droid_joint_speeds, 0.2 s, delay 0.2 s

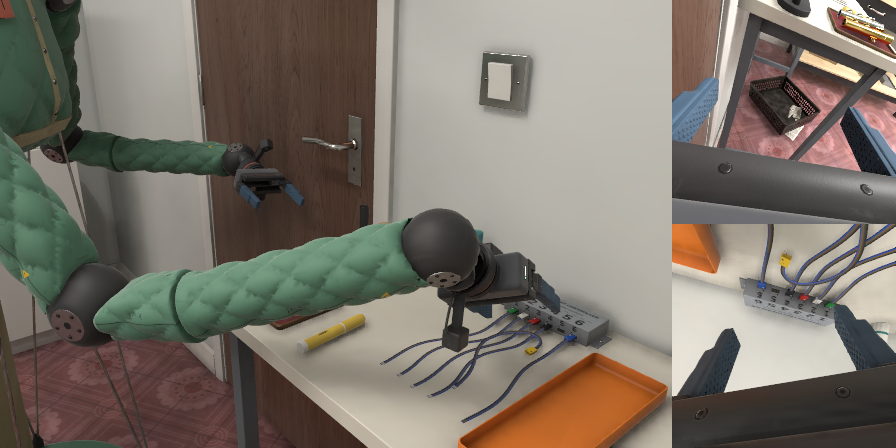R joints 29 1 8 82 37 -78 100, 961 -220 929, 56 55 -62, -83 41 -39, 85. L joints -30 31 10 120 -82 44 -63, 511 331 872, 64 -72 -26, -71 -68 16, 110. Torso joints 821. Camera 804 -964 1328, -11 93 -36, 99 12 0

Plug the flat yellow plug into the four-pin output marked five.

[0.27, 0.01, -0.24, -0.28, -0.71, -0.49, 0.77, 0.66, 0.00, 0.00, 0.00, 0.00, 0.00, 0.00, 0.00, 0.00, 0.000]
